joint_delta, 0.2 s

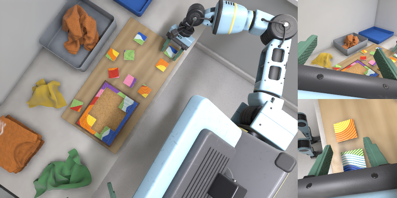R joints 125 75 -101 99 -49 65 -75, 492 -327 64, 4 68 -73, 100 -6 -1, 60. L joints 30 85 45 144 -94 38 17, 419 242 399, 79 -61 -7, -61 -75 -25, 110. Torso joints 314. Base. Camera 417 -47 993, 3 -6 -100, -82 -58 1

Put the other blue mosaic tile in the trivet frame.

R494508496472508517467500 L501501501499502500500500 B500500500
